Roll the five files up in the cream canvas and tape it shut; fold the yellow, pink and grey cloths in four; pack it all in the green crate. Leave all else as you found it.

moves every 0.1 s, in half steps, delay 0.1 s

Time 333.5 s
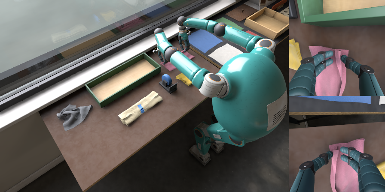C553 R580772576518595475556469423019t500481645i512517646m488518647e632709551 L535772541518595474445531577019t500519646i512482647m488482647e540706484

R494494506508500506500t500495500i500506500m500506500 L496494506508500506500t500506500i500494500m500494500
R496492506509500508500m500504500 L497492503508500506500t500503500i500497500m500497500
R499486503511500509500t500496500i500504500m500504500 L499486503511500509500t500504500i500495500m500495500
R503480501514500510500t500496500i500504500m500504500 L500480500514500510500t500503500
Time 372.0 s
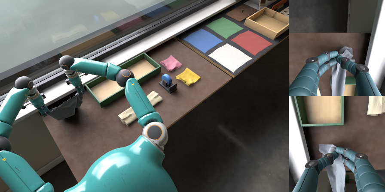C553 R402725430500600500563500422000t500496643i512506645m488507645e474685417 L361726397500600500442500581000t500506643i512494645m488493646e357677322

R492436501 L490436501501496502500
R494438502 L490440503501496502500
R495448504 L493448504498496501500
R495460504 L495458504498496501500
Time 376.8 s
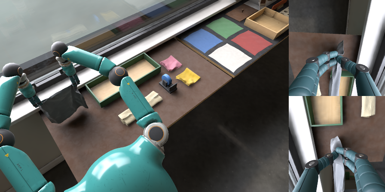C553 R400707431500600500562500421000t500496643i512506645m488507645e467673409 L358707398500600500438500579000t500506643i512494645m488493646e364669325

hold
hold
hold
hold
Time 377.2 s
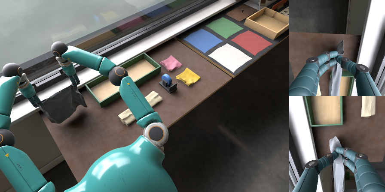C553 R400707431500600500562500421000t500496643i512506645m488507645e467673409 L358707398500600500438500579000t500506643i512494645m488493646e364669325

hold
hold
hold
hold
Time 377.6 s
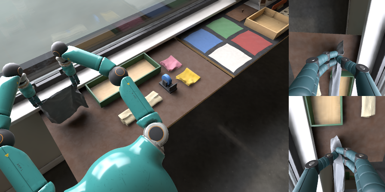C553 R400707431500600500562500421000t500496643i512506645m488507645e467673409 L358707398500600500438500579000t500506643i512494645m488493646e364669325

hold
hold
hold
hold
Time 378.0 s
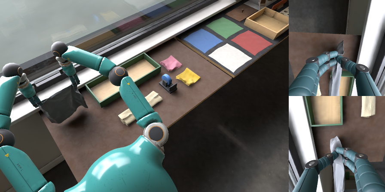C553 R400707431500600500562500421000t500496643i512506645m488507645e467673409 L358707398500600500438500579000t500506643i512494645m488493646e364669325

hold
hold
hold
hold
hold
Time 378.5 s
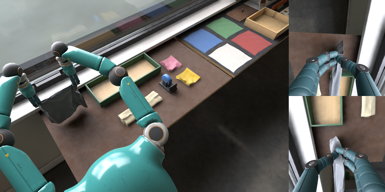C553 R400707431500600500562500421000t500496643i512506645m488507645e467673409 L358707398500600500438500579000t500506643i512494645m488493646e364669325

hold
hold
hold
hold
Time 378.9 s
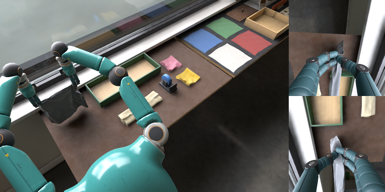C553 R400707431500600500562500421000t500496643i512506645m488507645e467673409 L358707398500600500438500579000t500506643i512494645m488493646e364669325

R500500500500494500500
R500500500500486500500
R501500502500478500500 L497500499
R503500501500472500500
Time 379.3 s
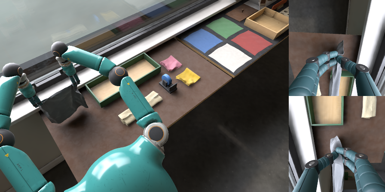C553 R400707431500600500566500425000t500496643i512506645m488507645e467673409 L358707398500600500438500579000t500506643i512494645m488493646e364669325

R502500499500470500500 L497500497
R501500502500468500500 L497500497
R501500502500466500500
R502500499500466500500 L497500499
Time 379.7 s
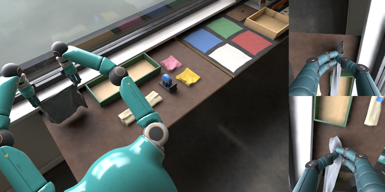C553 R400707431500600500581500441000t500496643i512506645m488507645e467673409 L357707397500600500438500579000t500506643i512494645m488493646e364669325

R503500501501466502500 L497500497
R503500501501466502500 L497500497
R501500502500466500500 L497500499
R500500500500466500500 L497500499
